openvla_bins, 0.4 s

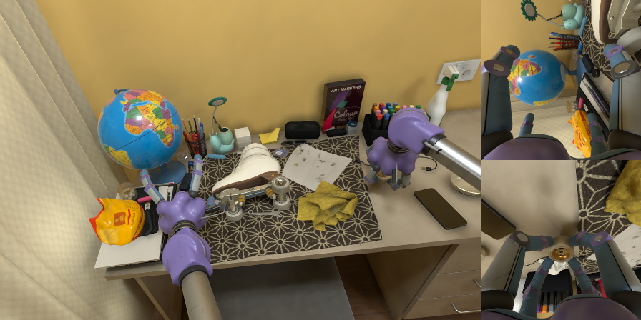R 477 44 943, 20 47 86, -50 -71 50, 49, tips 0 -33 178, 34 0 178, 0 36 178, -35 0 178. L -183 85 847, -25 -47 85, 80 40 45, 195, tips 0 113 178, 110 0 179, 0 -110 179, -110 0 179. Camera 759, -10 -75 -66

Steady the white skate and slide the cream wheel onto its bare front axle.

128 128 128 128 128 128 45 128 128 128 128 128 128 128 128 128 128 128 128 131 127 130 127 117 146 255 128 126 128 128 128 128 128 128 128 128 128 128
